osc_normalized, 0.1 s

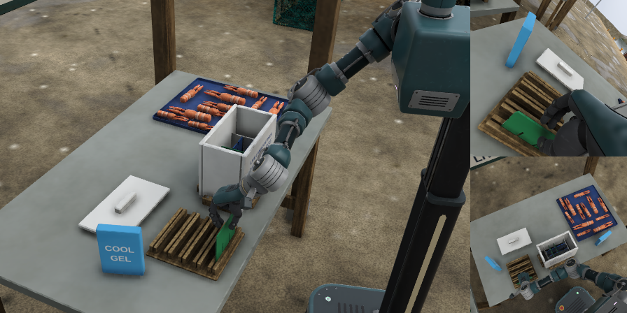R 494 190 121, 0 0 -100, 96 -27 0, 18, tips 15 30 125, 24 63 125, 7 63 125, -10 40 66, -21 39 60. Base. Camera 374 1191 1063, 8 -81 -58, -99 -13 4

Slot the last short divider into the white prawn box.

[0.000, 0.000, 0.000, 0.000, 0.000, 0.000, 0.84, 0.000, 0.009, 0.000, 0.000, -0.007, 0.000, 0.000, -0.011, 0.000, 0.000, 0.000, 0.000, 0.000, 0.000, 0.000, 0.000, 0.000, 0.000]
